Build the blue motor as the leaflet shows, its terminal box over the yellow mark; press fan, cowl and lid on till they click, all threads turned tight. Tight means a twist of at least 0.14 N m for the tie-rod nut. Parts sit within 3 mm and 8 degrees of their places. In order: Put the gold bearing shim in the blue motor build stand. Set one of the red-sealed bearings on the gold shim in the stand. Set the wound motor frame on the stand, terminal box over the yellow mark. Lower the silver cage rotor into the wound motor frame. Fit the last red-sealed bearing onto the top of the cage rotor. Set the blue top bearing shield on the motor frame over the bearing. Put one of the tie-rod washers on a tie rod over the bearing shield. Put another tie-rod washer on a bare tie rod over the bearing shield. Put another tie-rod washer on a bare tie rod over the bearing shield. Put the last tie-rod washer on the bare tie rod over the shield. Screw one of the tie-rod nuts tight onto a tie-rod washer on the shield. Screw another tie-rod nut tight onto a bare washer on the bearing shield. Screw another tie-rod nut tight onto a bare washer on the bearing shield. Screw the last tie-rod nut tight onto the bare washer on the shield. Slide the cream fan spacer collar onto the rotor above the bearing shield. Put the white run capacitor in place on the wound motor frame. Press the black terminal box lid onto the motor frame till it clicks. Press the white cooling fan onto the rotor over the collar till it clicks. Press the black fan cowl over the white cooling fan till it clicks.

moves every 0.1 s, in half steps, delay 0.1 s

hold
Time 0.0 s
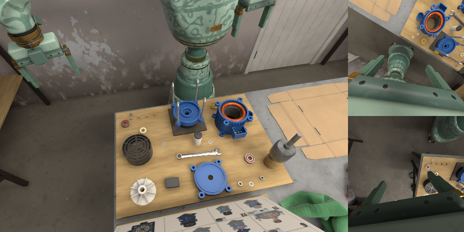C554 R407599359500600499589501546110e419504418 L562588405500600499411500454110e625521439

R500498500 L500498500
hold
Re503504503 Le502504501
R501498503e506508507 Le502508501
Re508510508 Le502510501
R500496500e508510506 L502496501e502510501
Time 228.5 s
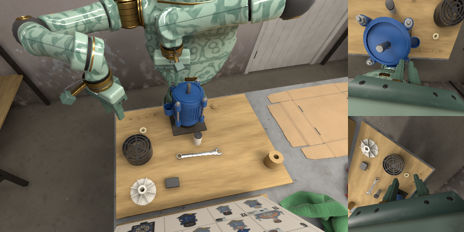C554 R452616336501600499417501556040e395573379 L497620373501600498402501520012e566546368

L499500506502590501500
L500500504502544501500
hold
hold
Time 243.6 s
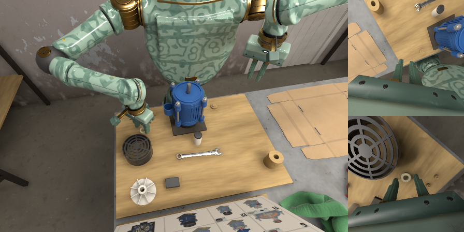C554 R465662349500600500417501556040e399596377 L564608367500600499411501546016e632547394

R500512500
R499504502
hold
hold
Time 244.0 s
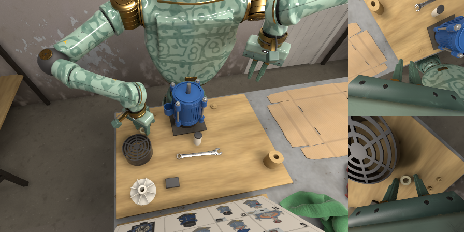C554 R465663349500600499417501555040e399597377 L564608367500600499411501546016e632547394

R500498500499500502460
hold
R502500501500500500500
hold
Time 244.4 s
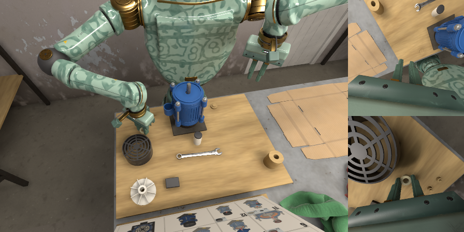C554 R465663349500600499417500555026e399597377 L564608367500600499411501546016e632547394

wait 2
R500474500
R500446500
R503418503500498500500
R507400505500494500500
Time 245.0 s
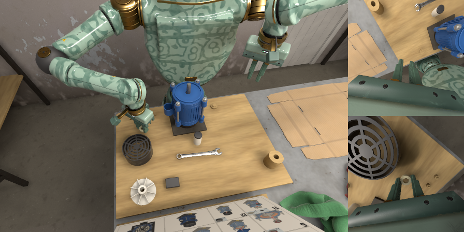C554 R465655349500600499417501555026e398592376 L564608367500600499411501546016e632547394

R515392506500488500500
R524392510502482501500
R537396516502474501500
R548400520502468501500
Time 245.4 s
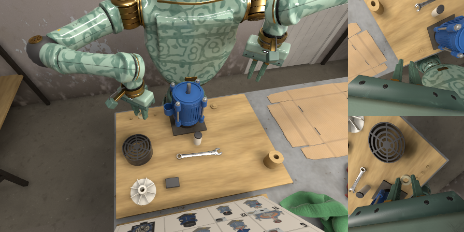C554 R470632351500600499411501546026e402581372 L564608367500600499411501546016e632547394

R561410526500458500500e552442459
R572422531500450500500e564440458
R582436537502442501500e576452454
R589448540502438501500e589458455
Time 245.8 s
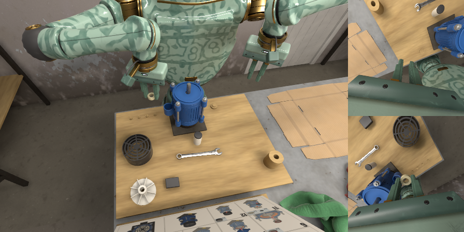C554 R484613357500600499401500514026e415569363 L564608367500600499411501546016e632547394

R594464540500436500500
R592476539501436498500
R574488531501448498500
R552496522501464498500
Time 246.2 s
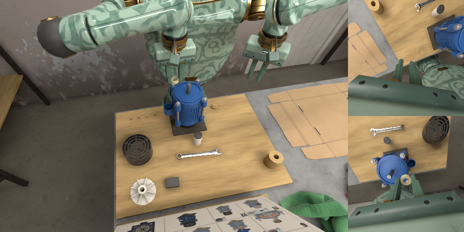C554 R505606366499600499407499463026e435562355 L565608367500600499411501546016e632547394

R526500511501482498500
hold
R502500501
hold
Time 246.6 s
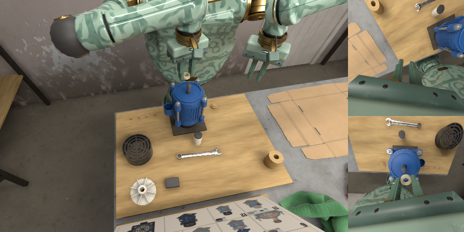C554 R508606367500600499410500456026e438562355 L564608367500600499411501546016e632547394

hold
hold
hold
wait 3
R508508486
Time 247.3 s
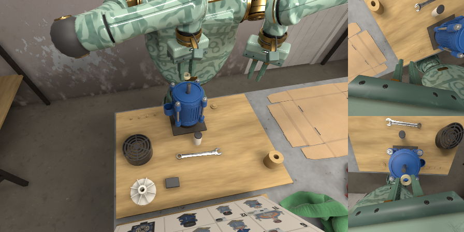C554 R509606367500600499410500456026e438562354 L564608367500600499411501546016e632547394

R515514474
R512518481
R505520493498498499500
R499524502
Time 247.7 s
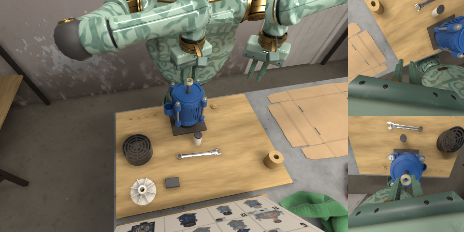C554 R511610363500600499410500456026e440564354 L564608367500600499411501546016e632547394

R499530502
R500538500
R499542502
R499534502
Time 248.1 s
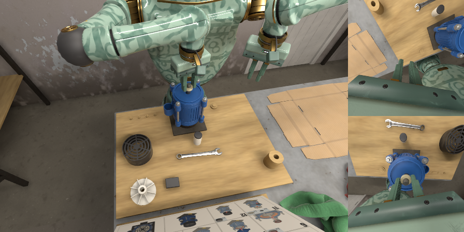C554 R511618363500600499410500455026e440569353 L564608367500600499411501546016e632547394

R499522502
hold
hold
R499500502500500500510
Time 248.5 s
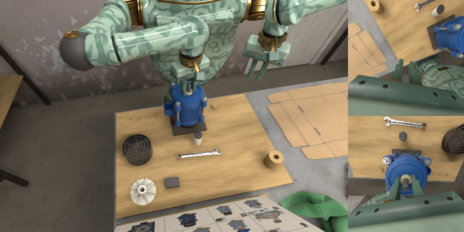C554 R511621363500600499411500455026e440571353 L564608367500600499411501546016e632547394

hold
hold
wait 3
R500472500
R500442500
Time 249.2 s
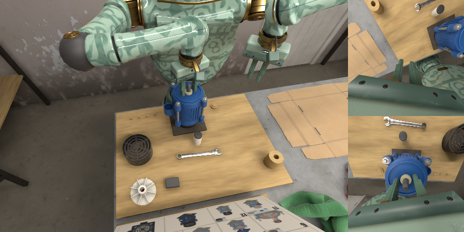C554 R511620364500600499411500455036e440569353 L564608367500600499411501546016e632547394

R503422499
R503422493
R510452467
R520492439500500500507
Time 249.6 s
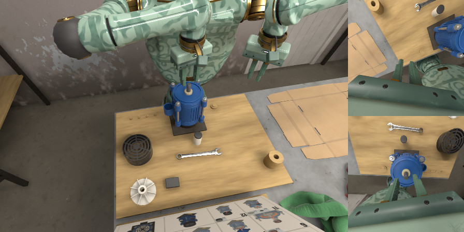C554 R511605362501600499411500455036e440560355 L564608367500600499411501546016e632547394

R527532420
R531560413
R527582420
R521596435
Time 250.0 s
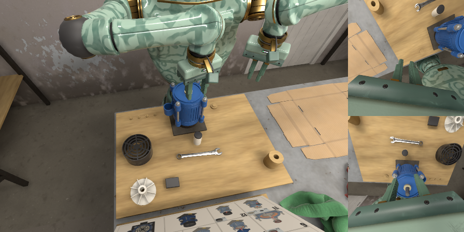C554 R517613345500600500410500455043e446565352 L564608367500600499411501546016e632547394

R514608458
R507610479
R502594494e502566496
R502568501
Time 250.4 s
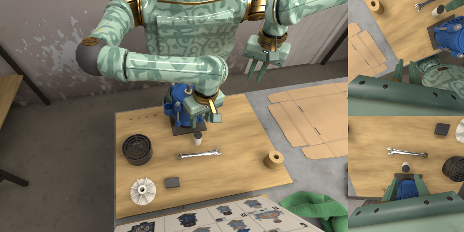C554 R520636336500600499411499455043e449579351 L564608367500600499411501546016e632547394

R499536502
R499512502
hold
hold
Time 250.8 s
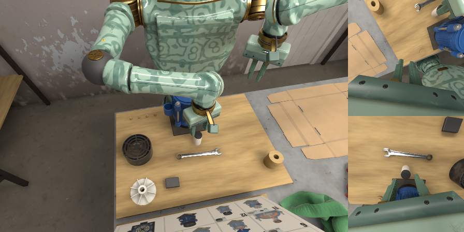C554 R520643336500600499411500455043e449582351 L564608367500600499411501546016e632547394

hold
R500516500
R501532498
R501538498
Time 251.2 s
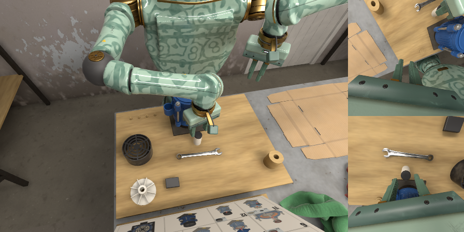C554 R520646336500600499411500455043e449584351 L564608367500600499411501546016e632547394

R500536500
R499530502
R499522502
hold
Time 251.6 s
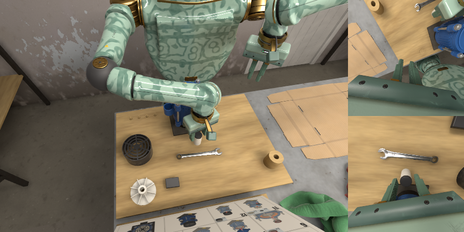C554 R520653336500600499411499455043e450588351 L564608367500600499411501546016e632547394

R502502501
R501500503501500498460
R499500502501500498460
R498498499500500500468
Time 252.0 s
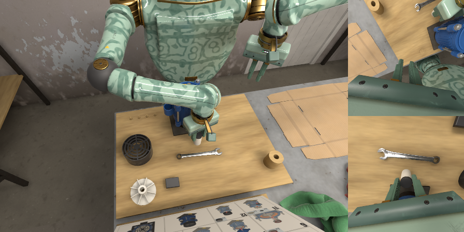C554 R520653336501600499411500455029e449589351 L564608367500600499411501546016e632547394

R500498500
hold
hold
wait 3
R499472502
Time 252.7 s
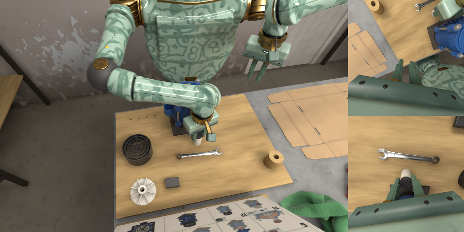C554 R520653336500600499411500455029e450589351 L564608367500600499411501546016e632547394

R499442502
R497414501
R497396503500496500500
R492386508502490501500
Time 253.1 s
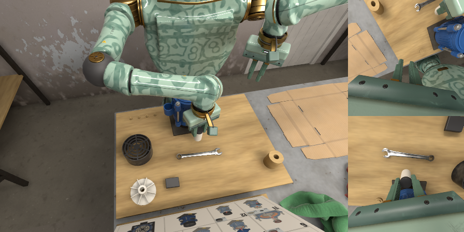C554 R520639336501600499411500455029e448578351 L564608367500600499411501546016e632547394

R486386512502482501500
R479388519499472502500
R471390527499460502500
R461398536502446501500
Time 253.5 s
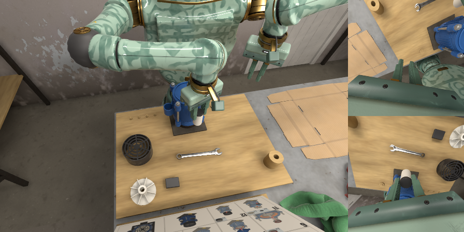C554 R515612340500600499423499437029e444561354 L564608367500600499411501546016e632547394

R452408542502432501500
R439424550500418500500
R432444558502408501500e434468533
R431474560502406501500
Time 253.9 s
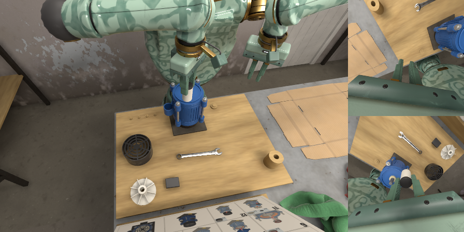C554 R505596349501600498463499407029e431550360 L564608367500600499411500546016e632547394

R437502556501412503500
R455532539501438503500
R478560521502468501500
R492586508502486501500
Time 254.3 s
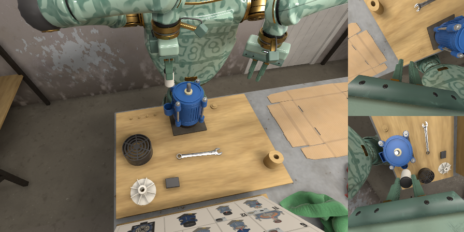C554 R493601360500600499518499402029e421554363 L564608367500600499411501546016e632547394

R497598503500496500500
R499586502
R501562503
R501532503
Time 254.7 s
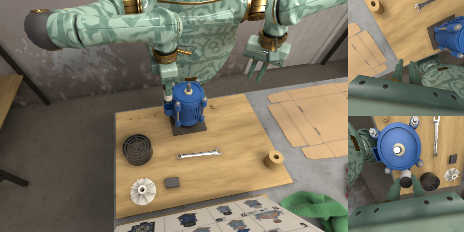C554 R493619360500600499520499402029e421564360 L564608367500600499411501546016e632547394

hold
R500500500
hold
hold
R499498502
